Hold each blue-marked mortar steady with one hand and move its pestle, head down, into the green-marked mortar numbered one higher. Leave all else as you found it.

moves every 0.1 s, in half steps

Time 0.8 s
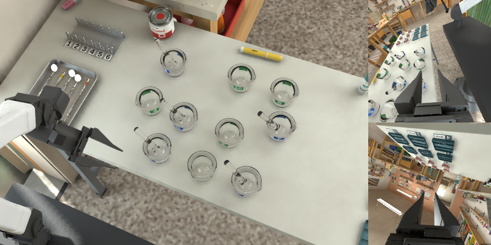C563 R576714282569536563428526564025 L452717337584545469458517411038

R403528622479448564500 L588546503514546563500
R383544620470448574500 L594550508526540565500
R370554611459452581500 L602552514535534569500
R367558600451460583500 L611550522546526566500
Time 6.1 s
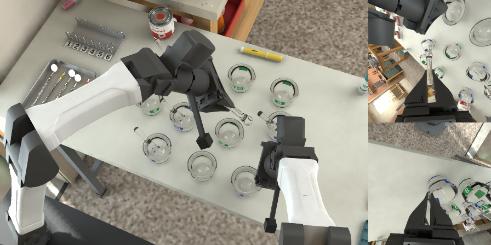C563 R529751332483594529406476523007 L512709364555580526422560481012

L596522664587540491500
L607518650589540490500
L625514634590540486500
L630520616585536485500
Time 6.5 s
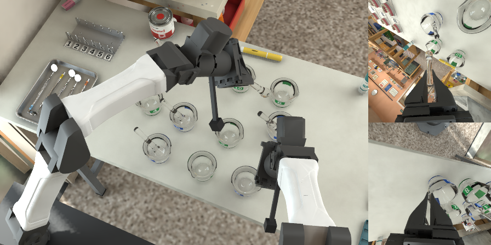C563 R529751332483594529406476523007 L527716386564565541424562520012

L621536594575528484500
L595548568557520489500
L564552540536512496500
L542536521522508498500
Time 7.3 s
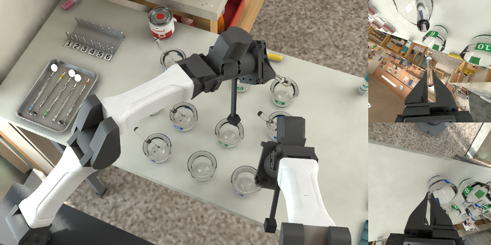C563 R529751332483594529406476523007 L541728396571552547430554546012

L517504509507500496500
L514530504500500500500
L512564492491500505500
L509596483483502511500
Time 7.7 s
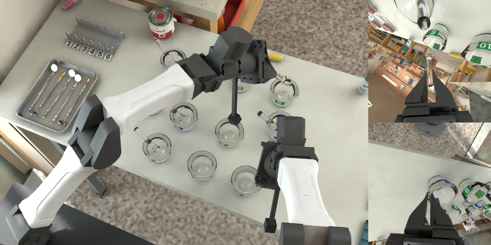C563 R529751332483594529406476523007 L541728396572551547430554547012

L507610481479502513500
L506604484479502513500
L504582484
L505550488
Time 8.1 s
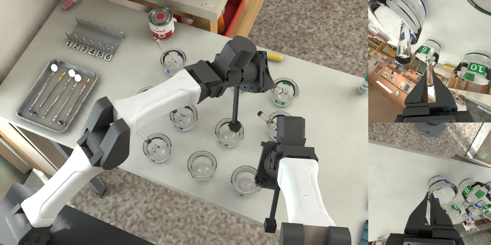C563 R529751332483594529406476523007 L542741396568558544427553543012

hold
hold
hold
R500500500500500500500
hold
hold
hold
R500500500
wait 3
R500500500500500500518 L506514492496502499526
hold
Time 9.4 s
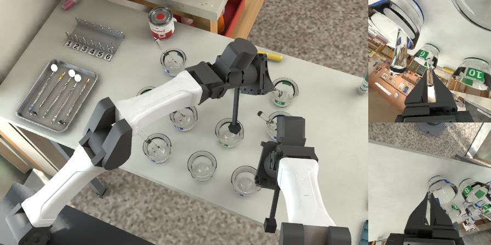C563 R529751332482594529406475523007 L542743395568560543426553542012

hold
hold
R501494498498502499500 L507506494
R507472494495504497500 L504468499500500492500
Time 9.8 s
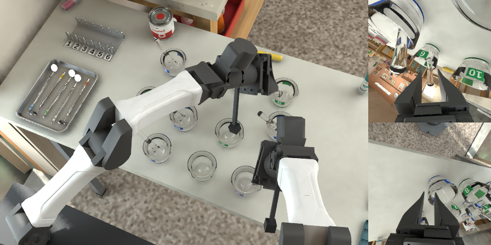C563 R529751332483594529406475523025 L542743395568560543427553542038

R515444487495508497500 L499432504504500486500
R521410486496514495500 L484424503502496487500
R520386496500516494500 L463418496497492490500
R499384525504514493500 L433398491488482495500
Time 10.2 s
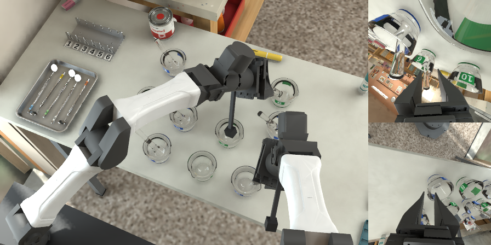C563 R530744330484595527406477526025 L538744394566563542425552540038

R471400558507510490500 L401382490481470499500
R437430590510506491500 L368382485471456500500
R407462611512504490500 L338406475460446506500
R389496626515504494500 L316440464451436510500
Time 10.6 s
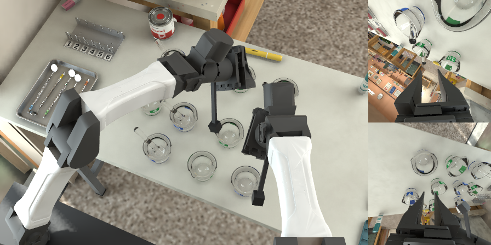C563 R521730345487592538406477523025 L522729391559567544420556522038

R390516635515508494500 L306474457446430514500
R395522639518512497500 L303494454442426517500
R401522644522514498500 L302504450443424519500
R405526636523514500500 L308504450449426517500
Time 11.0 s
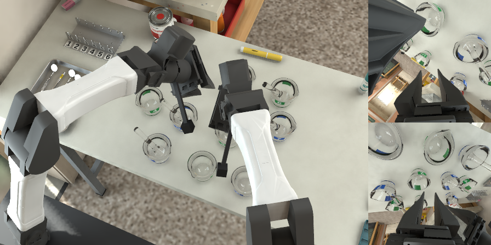C563 R505732363488589544405476522025 L495728386541581541416551483038

R411534622521512500500 L316502454456428515500
R423546600516508499500 L336502461466438512500
R441554576513506500500 L366504471476450509500
R464552548 L414510486487464504500
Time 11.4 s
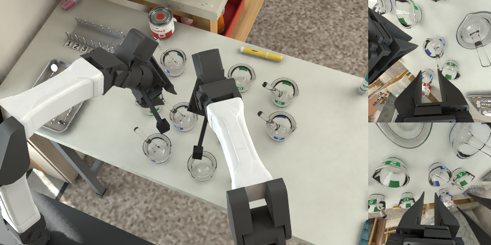C563 R494736375488586550406474522025 L475729382527589537421543455038

R482542530504506499500 L458510498496478501500
R492526523 L482506503
L493498506
hold
R493512519
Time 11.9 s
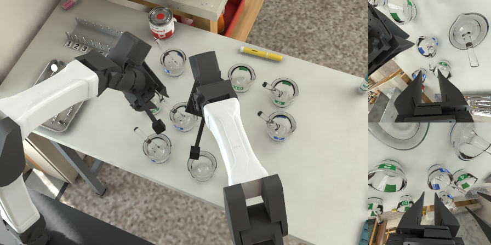C563 R493740377489586550406474523025 L470732381524591535424540448038

hold
R493516519 L500498508
R493534519 L508520512504494499500
R494556521 L515546516502492499500
R489578520505502496500 L521574523500488500500
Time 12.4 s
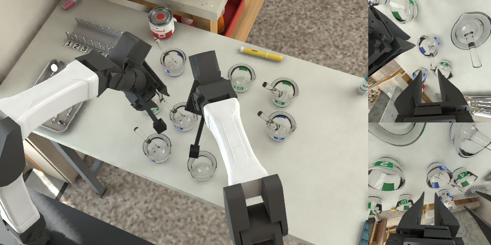C563 R492740379488584553406473522025 L471732382525590536425541448038

R487600512 L522598525494486502500
R489606497496502493500 L518602518491488505500
R489596491492502494500 L511586509492492507500
R490570493 L506554505
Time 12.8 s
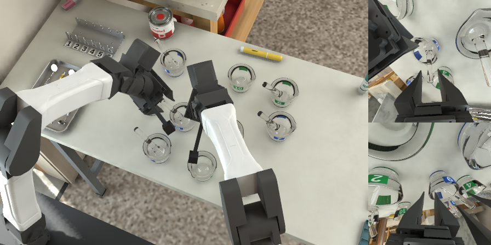C563 R492749378490585552406475523025 L473743384522592533427538443038

R493546498
hold
hold
R499534498497502497483
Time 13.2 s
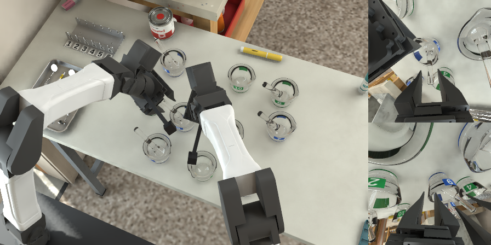C563 R491751378490585552406475522022 L474744384522592533427538443038

hold
hold
R501534496497502497497
hold
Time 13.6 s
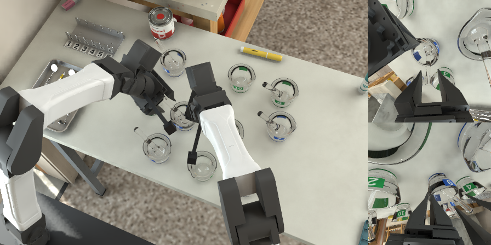C563 R491751379490585552406475522006 L474744384522592533427538443038

hold
hold
hold
L500522500501496504471
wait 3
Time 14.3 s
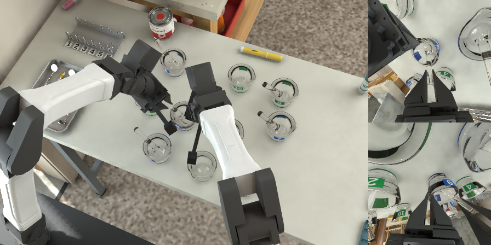C563 R491751379490585552406475522006 L474744385522592534427538443013

L499512496499498502500
L495474489499502504496
L488428481497506505504
L480386483495506504500
L478350490498506499500
L485342506506504492500
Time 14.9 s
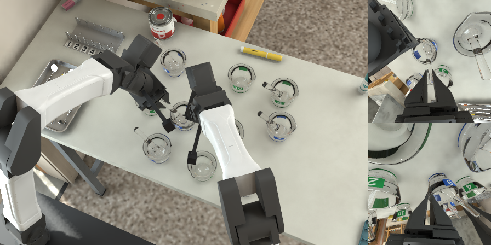C563 R491751379490585552406475522006 L472740383519593530426534442013

L491362511511502488500
L489406505
hold
hold
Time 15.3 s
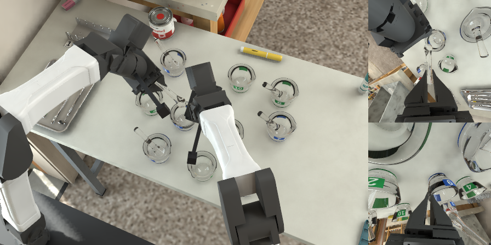C563 R491751379490585552406475522006 L472723386523591535427540444013

hold
R500500500500500500500
hold
hold
hold
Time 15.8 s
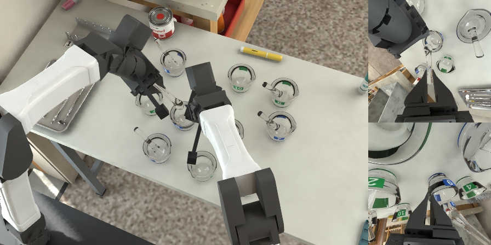C563 R491751379490585552406475522006 L471724385521592534427538444013

R500502500500500500519
hold
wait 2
R499498498 L503472503
R501472498499504498500 L512480532510506491500
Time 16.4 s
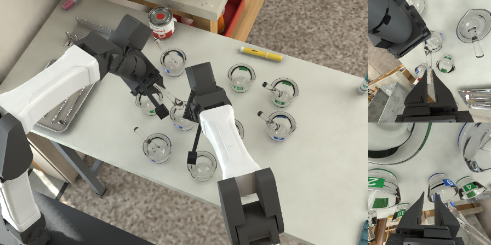C563 R491751379490585552406475522025 L471724385521592534427538444013

R506438498504506499500 L522488567517510489500
R513410500507512502500 L552490593527522486500
R523382506512518505500 L591492611537536483500
R539364520520530513500 L627498613545550483500
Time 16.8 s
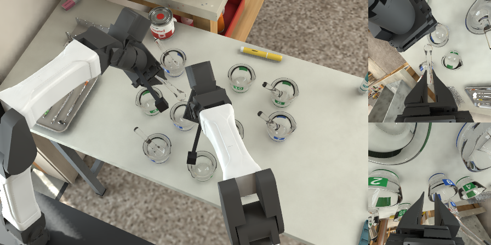C563 R492749378491586551406475525025 L474723393525589539425543450013

R558354533530542518500 L649498604549560483500
R587360539536556525500 L661494592554564484500
R615384537537564527500 L669490578554566486500
R629418529533568526500 L662490561550560485500
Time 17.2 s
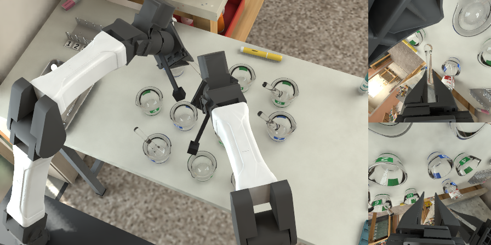C563 R500733380494579561415464538025 L492725407540579547419554479013

R628444525528564525500 L646490549544552487500
R618458519525558522500 L624496539538542487500
R608460512525550520500 L605502532534534488500
R586458508521540515500 L577512521
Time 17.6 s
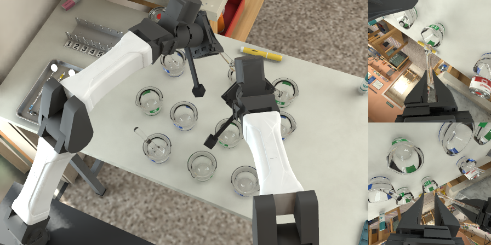C563 R518732381504575566431454556025 L510724413553568551419559505013

R564454506519528509500 L554520513515518494500
R540454509 L536516510509512495500
hold
hold
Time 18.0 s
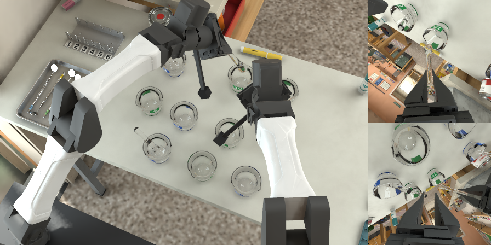C563 R525730381508573568439450561025 L514727414555566551420559511013

hold
L517484501508506491500
L514482498
L513518496500502492500
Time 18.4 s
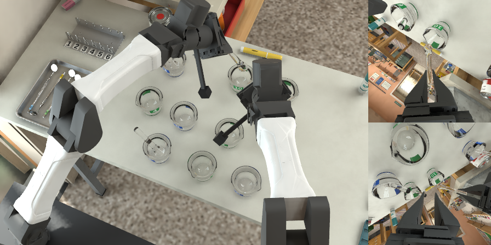C563 R525730381508573568439450561025 L515727414556565552420559512013

L510562493491500497500
L508592491485498500500
L508604493484498501500
L512600497485498500500
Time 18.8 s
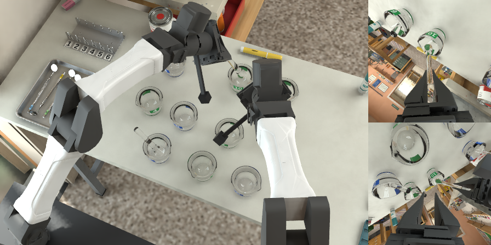C563 R525730381508573568439449561025 L514734413554568550419558509013

L509596495
L506578492488500501500
L508552493
hold
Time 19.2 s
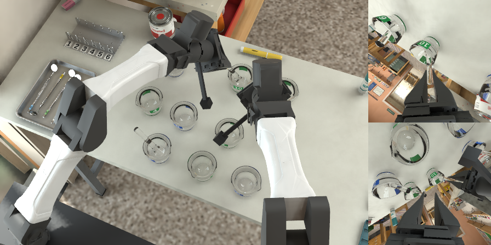C563 R525730381508573568439450561025 L514743413552571547418557506013

hold
R500500500500500500500
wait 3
R502498499500500500513 L510530497495500497525
hold
hold
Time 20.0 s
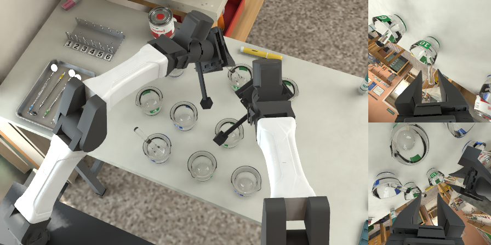C563 R525730381508573568439450561038 L514743413552571547418557506038

hold
R502492501502502499500 L505512496497500497500
R507476504506506500500 L498472499502500493500
R501470516511508503500 L479438492502498493500
R473484541517510508500 L451422475498496501500
R438496572523514516500 L420402469498494507500
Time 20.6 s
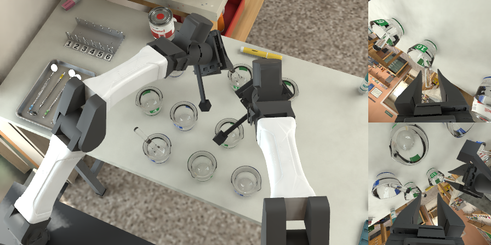C563 R524730382508572568440449561038 L511744411551573546417555504038

R397506603531518526500 L383382484500488513500
R357520623536520537500 L352384508501482518500
R337534625536522546500 L330402538500476521500
R338542614534524551500 L318444556495472526500
